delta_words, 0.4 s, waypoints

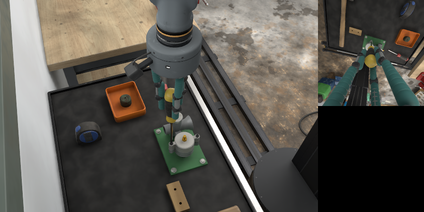R 17 568 453, -1 100 0, -97 -1 24, 31. Base. Camera 1775, -2 78 62, 100 2 0

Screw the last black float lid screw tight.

R right 1 up 1 away 2 ccw 55 close 31
